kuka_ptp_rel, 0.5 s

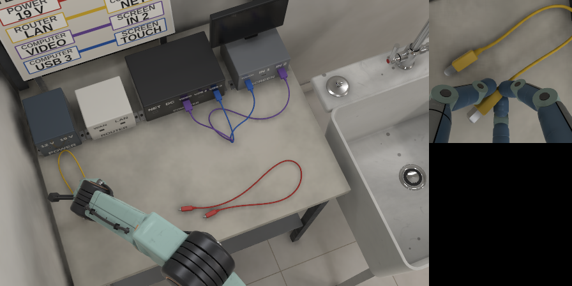R joints -23 30 88 -22 32 95, 580 218 47, 38 2 -93, 51 -84 19, 7, tips 0 -14 146, 6 3 145, -11 7 146. Torso joints 182. Base. Camera 83 145 1454, 31 -18 -93, -48 -88 1

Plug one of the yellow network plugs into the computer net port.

PTP_REL {A1 10.09, A2 -7.70, A3 12.19, A4 24.99, A5 -8.79, A6 -47.36}
GRIP(0.0)
